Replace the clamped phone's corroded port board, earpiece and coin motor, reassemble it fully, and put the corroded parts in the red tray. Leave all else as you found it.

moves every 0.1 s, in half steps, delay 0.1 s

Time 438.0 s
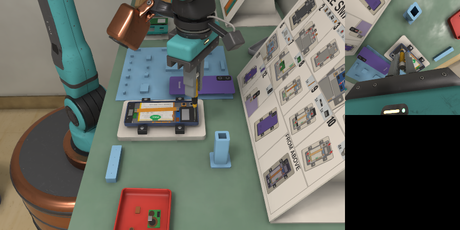C542 R507599378500600500446500416015

R497490498500412500500
R499494497500376500500
R501496498500358500500
R501498498498352499500
R501496498498348499500
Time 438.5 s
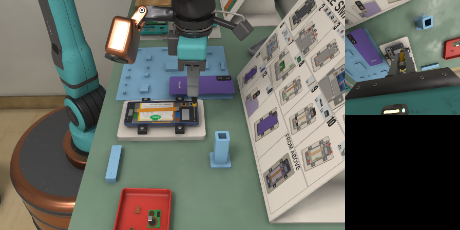C542 R507598377500600500497500400015

R502498501498348499500
R502498501498348499500
R503498502500348500500
R503498502500348500500
R503496502500348500500
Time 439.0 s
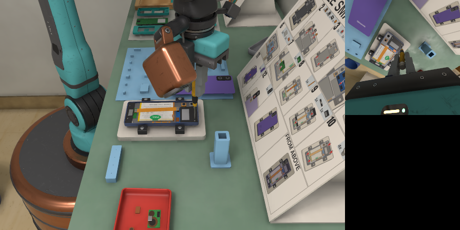C542 R508598377500600500583500445015

R502498504499348497500
R502498504499350497500
R500498504501350498500
R500498504500348500500
R500496504500348500500
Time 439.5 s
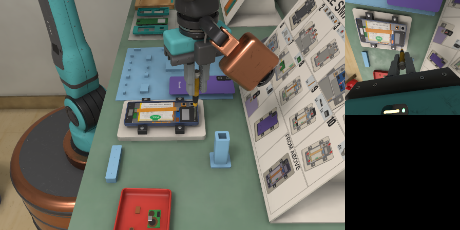C542 R508598377500600500591500541015

R499496506500348500500
R499496506500348500500
R499498506500348500500
R497498505500348500500
R497498505502348501500
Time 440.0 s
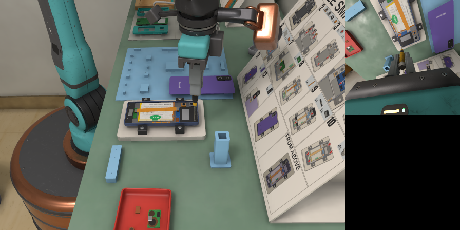C542 R508598378500600499513501599015

R495498504502348501500
R495498504502348501500
R493498503500348500500
R494498501500348500500
R494498501500348500500
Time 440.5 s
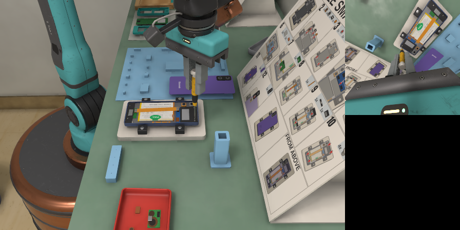C542 R508598378500600500423500563015

R496498500499348502500
R496498500499350502500
R496498500499370502500
R496498500499412502500
hold
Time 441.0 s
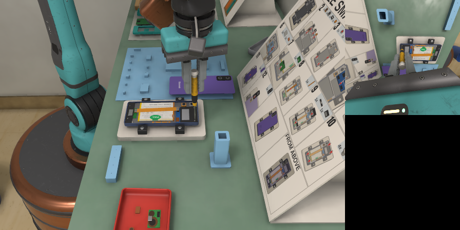C542 R507598378500600500405500469015

R497498501500482500500
R499496502
hold
hold
R499498502
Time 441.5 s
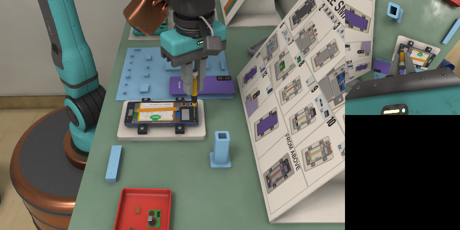C542 R507598378500600500413500451015

hold
R498500503
R500504504
R500506504
R498508503
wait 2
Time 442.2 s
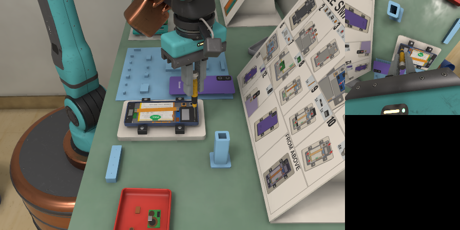C542 R507599378500600500413500451015

hold
hold
R501502503500546500500
R501504503500590500500
R503504502500630500500
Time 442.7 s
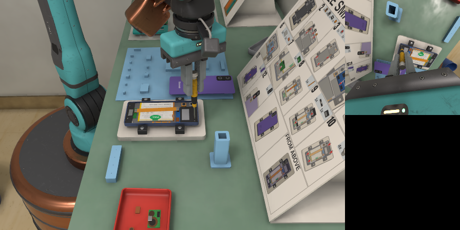C542 R507599378500600500409500459015

R503504502500644500500
R503504502500650500500
R502504501501652498500
R502504501501652498500
R503504499501654498500
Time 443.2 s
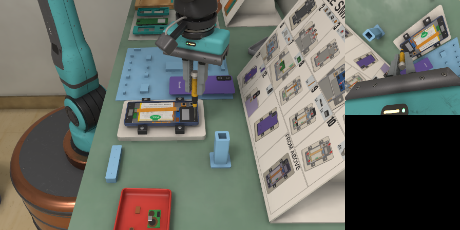C542 R508599378500600500413500550015

R501504498500654500500
R501504498500654500500
R501504498500652500500
R499504497498652499500
R499504497500652500500
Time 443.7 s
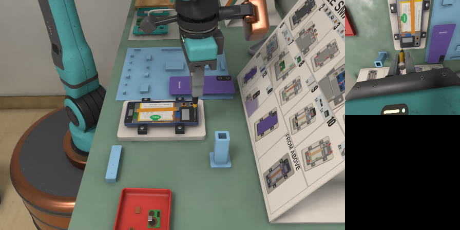C542 R508599378500600501497499600015

R498504499500654500500
R497504498500654500500
R497504498499654502500
R497504498499652502500
R496504500499652502500
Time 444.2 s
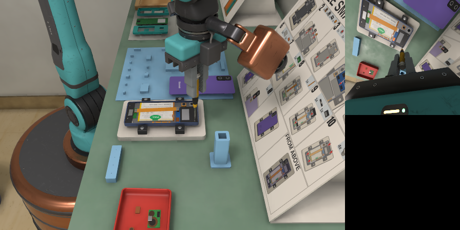C542 R508599377500600501583499556015

R496504500499652502500
R494504501499654502500
R494504501500654500500
R494504501500654500500
R494504501500654500500
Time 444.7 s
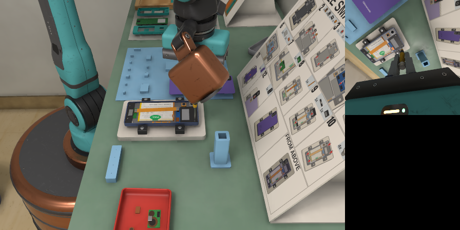C542 R508599377500600500591500459015

R495504504500652500500
R495504504502652501500
R497504505502652501500
R497504505502654501500
R497504505502654501500
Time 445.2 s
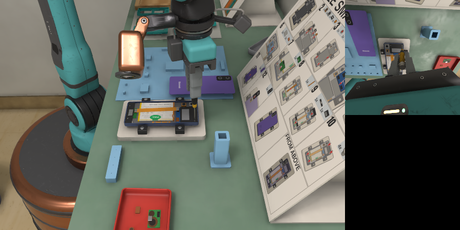C542 R507599377501600500514500401015

R500504504502634501500
R498504503502590501500
hold
R499504502500518500500
hold
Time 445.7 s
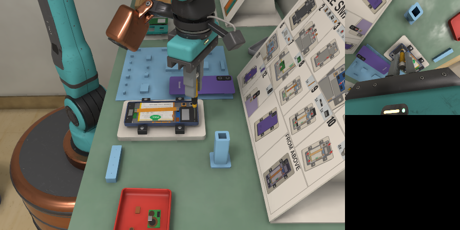C542 R507599378500600500448500415015

hold
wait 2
R499502502
R499496502
R499490502500492500500
R498488499500456500500
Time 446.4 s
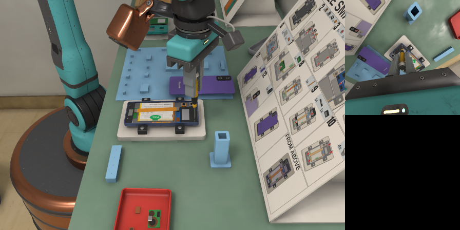C542 R507599378500600500446500416015

R498490499500412500500
R498492499500376500500
R499496497500358500500
R501496498498352499500
R501498498498348499500
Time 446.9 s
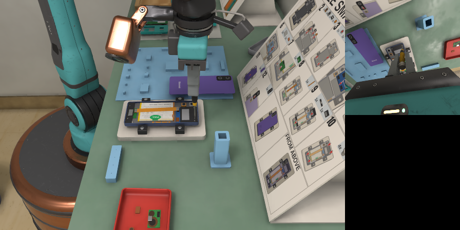C542 R507598377500600500497500400015

R502498501498348499500
R502498501498348499500
R502498501498348499500
R502498501498348499500
R502498501500348500500
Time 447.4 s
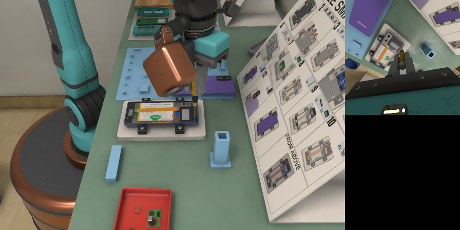C542 R508598377500600500583500445015

R502498504500348500500
R502498504500348500500
R501496506501348498500
R500496504501350498500
R500496504501350498500
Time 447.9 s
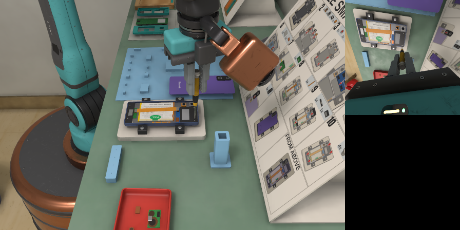C542 R508598377499600500591501542015

R499498506500350500500
R499498506500348500500
R499498506500348500500
R497498505500348500500
R497498505500348500500
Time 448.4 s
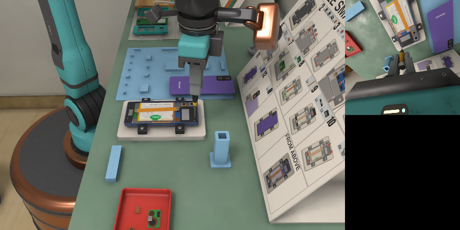C542 R508598378500600500513500599015

R495498504500348500500
R495498504502348501500
R496498502502348501500
R494498501502348501500
R496498500500348500500
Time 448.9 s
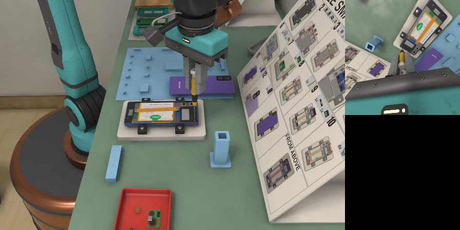C542 R508598378500600500423500563015

R496498500500348500500
R496498500499348502500
R496498500499370502500
R496500500499412502500
R497504501
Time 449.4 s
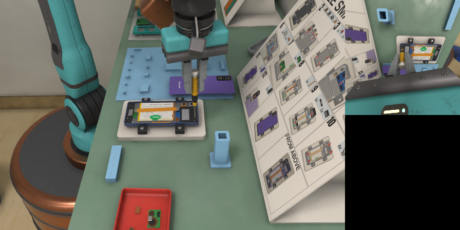C542 R507598378500600500405500469015

R499510502
R499512502500514500500
R501508503500560500500
R501506503500604500500
R502506504500636500500
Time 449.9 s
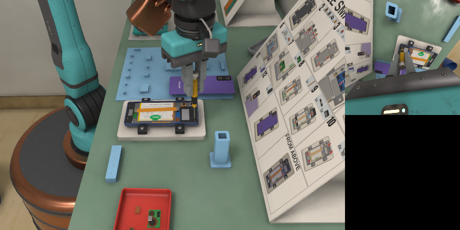C542 R507599378500600500409500459015

R502506504500648500500
R502506501499652497500
R502506501499652497500
R502506501499654497500
R503506499500654500500
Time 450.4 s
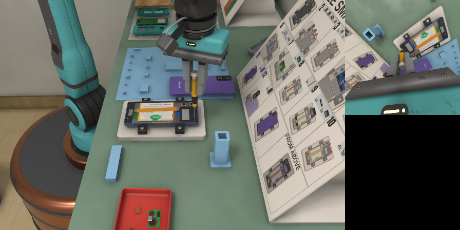C542 R508599378500600500412500548015

R501506498500654500500
R501506498500654500500
R499506497498654499500
R498506499498654499500
R498506499498654499500
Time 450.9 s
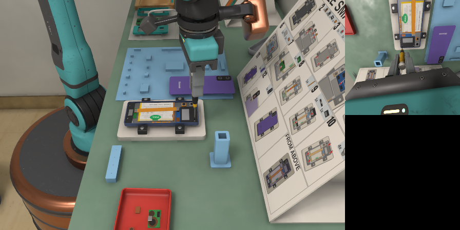C542 R508599378500600500495500600015

R498506499498654499500
R498506499500654500500
R497506498500654500500
R497506498500654500500
R496506500500654500500
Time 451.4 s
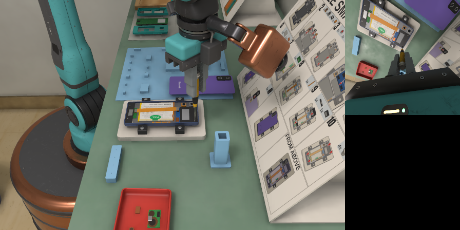C542 R508599377500600501582500557015

R496506500499654502500
R496506500499654502500
R494506501499654502500
R494506501499654502500
R496506502499654502500
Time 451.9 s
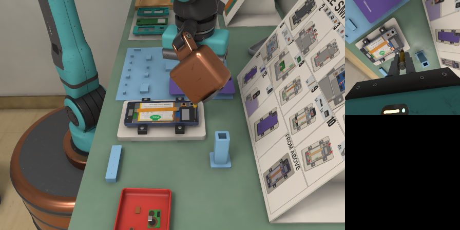C542 R508599377500600500592500461015

R496506502500654500500
R496506502500654500500
R495506504500654500500
R497506505502652501500
R497506505502650501500
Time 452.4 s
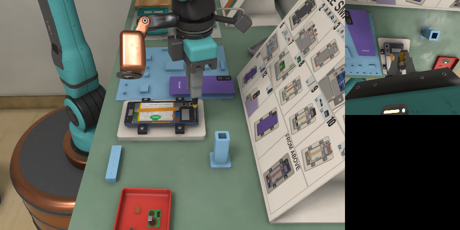C542 R507599377501600499515499401015

R498506503502616501500
R498506503502572501500
hold
R499506502
hold
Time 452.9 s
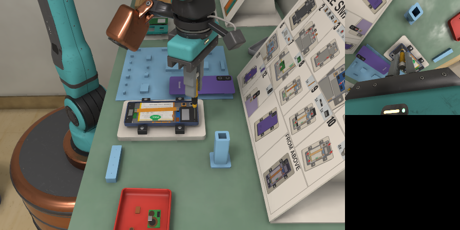C542 R507599378500600500448500415015

R499506502500502500500
hold
hold
R499498502
R499490502501492498500
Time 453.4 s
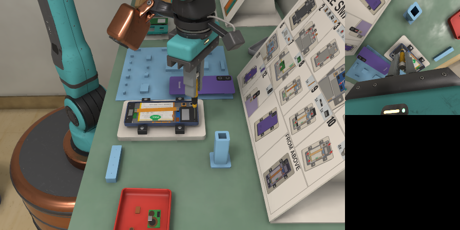C542 R507599378500600500446500416015

R497488501500456500500
R497488501500412500500
R498492499500376500500
R498496499500358500500
R499498497500352500500
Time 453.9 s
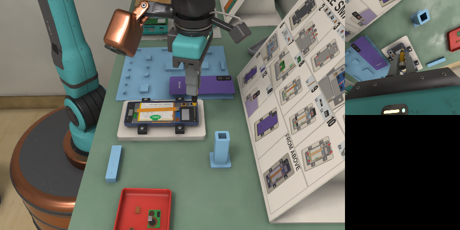C542 R507598378500600500478500402015

R499498497498348499500
R501498498498348499500
R502498501498348499500
R502496501498348499500
R502496501498348499500
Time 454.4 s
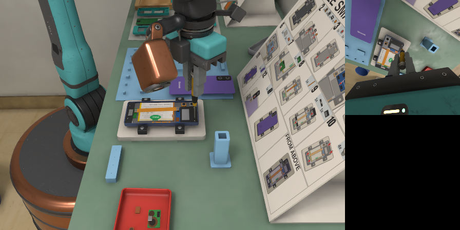C542 R507598377500600500571500429015

R502496501500348500500
R503498502500348500500
R502498504500348500500
R502498504501348498500
R501498506501348498500
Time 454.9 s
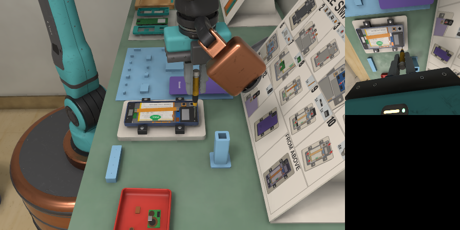C542 R508598377499600500597501523015

R500498504501348498500
R500498504500348500500
R499498506500350500500
R499498506500350500500
R499498506500348500500
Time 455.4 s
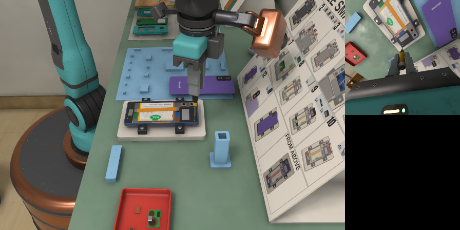C542 R508598377500600500532500595015

R497496505500348500500
R497496505500348500500
R495498504502348501500
R496498502502348501500
R496498502501348503500
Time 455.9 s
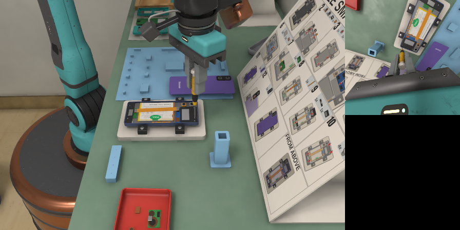C542 R508597378501600499437501578015

R494498501499348502500
R494498501499348502500
R494498501500348500500
R496498500500370500500
R497502501500412500500
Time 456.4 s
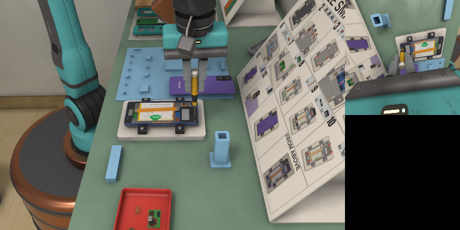C542 R507598378500600500401500487015

R497504501
R499510502
R499510502
hold
hold
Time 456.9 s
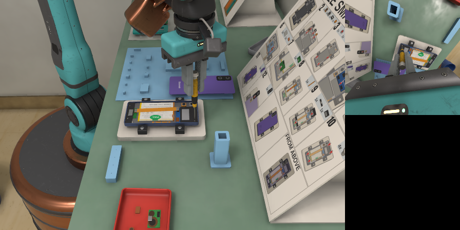C542 R507599378500600500413500451015

hold
R499504502500544500500
R502504501500590500500
R502504501500628500500
R502504501500646500500
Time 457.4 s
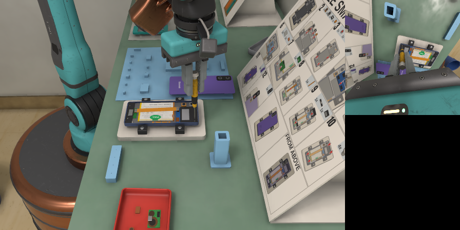C542 R507599378500600500406500465015

R502504501500650500500
R502504501501654498500
R502504501501654498500
R501504498501654498500
R501504498500654500500
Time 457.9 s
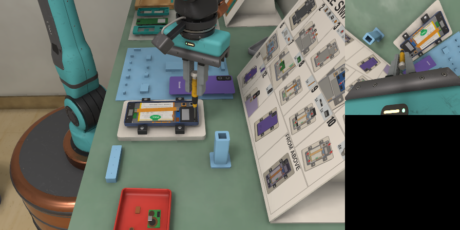C542 R508599378500600500419500559015

R501506498498654499500
R500506500498654499500
R498506499498652499500
R498506499498652499500
R497504498500652500500
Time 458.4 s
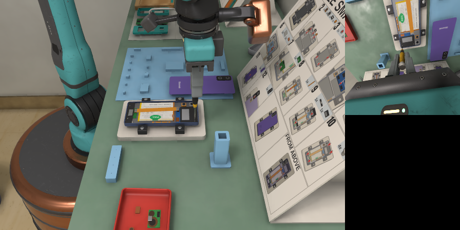C542 R508599378500600500507500600015

R497504498500654500500
R497506498500654500500
R496506500500654500500
R496504500500654500500
R496504500499654502500
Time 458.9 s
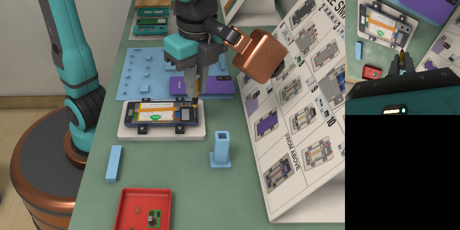C542 R508599377500600501588499547015

R494504501499654502500
R496506502499652502500
R495506504499652502500
R495506504500652500500
R495506504500654500500
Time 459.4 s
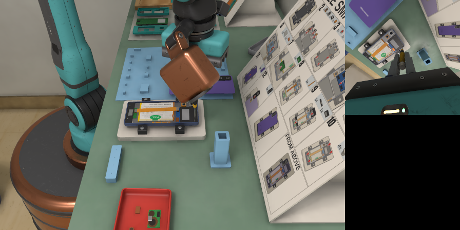C542 R508599377500600500587500450015

R496506502500654500500
R498506503502654501500
R498506503502652501500
R500506504502652501500
R500506504502632501500
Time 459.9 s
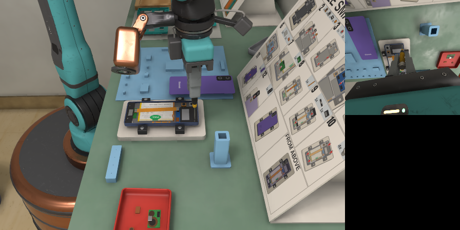C542 R507599377500600500503500400015

R498506503500590500500
hold
hold
hold
hold
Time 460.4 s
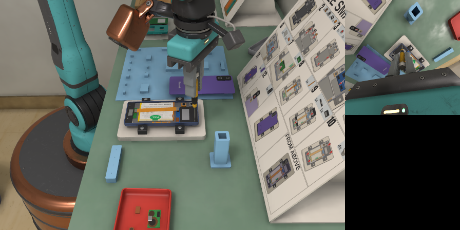C542 R507599378500600499447500415015

hold
R499496502
R499488502502494501500
R499484502502454501500
R497484501500408500500
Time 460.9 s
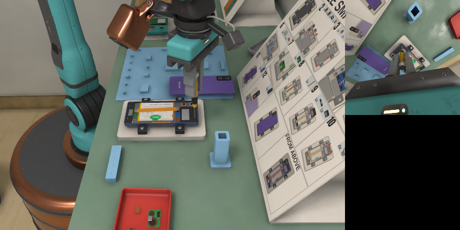C542 R507599378500600500447500415015

R499488502500370500500
R499492502498352499500
R500494504498348499500
R500496507498344499500
R501496510498344499500
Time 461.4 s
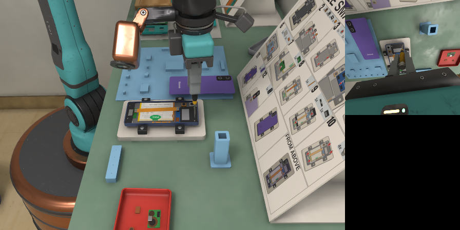C542 R507597378500600500520500402015

R503496511498344499500
R503496511500344500500
R501496513500344500500
R502496515500344500500
R502496515498342499500
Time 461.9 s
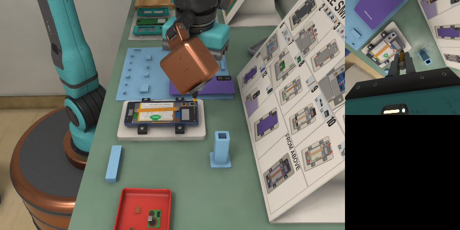C542 R508597379500600500595500468015

R503496518499342497500
R503496518501344498500
R500498519501344498500
R500498519500344500500
R499498521500344500500
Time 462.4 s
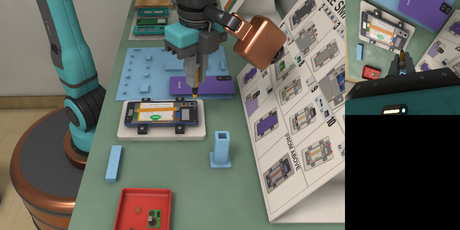C542 R509596382500600500575500566015

R499496521500344500500
R497498519502344501500
R498498518502342501500
R497500517502342501500
R498498515500342500500
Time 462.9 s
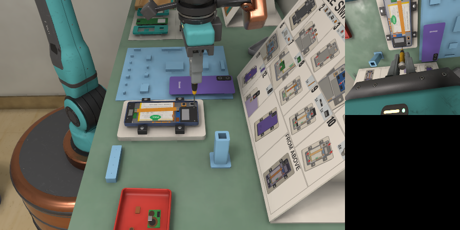C542 R508596386500600499481501598015

R496498514500344500500
R495498511500344500500
R495500508499344502500
R496500507499344502500
R495500504499346502500
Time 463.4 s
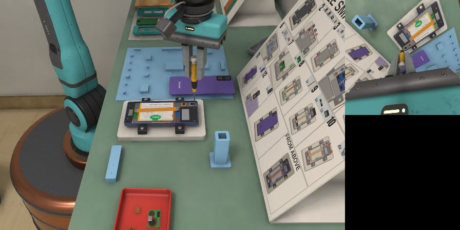C542 R508596388501600500405501532015

R495500504499352502500
R496498502499390502500
R496498502500434500500
hold
R499498502500490500500
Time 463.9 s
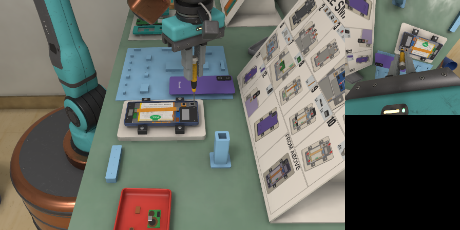C542 R508597389500600500414500449015

hold
hold
hold
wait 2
R497502501
R497506501
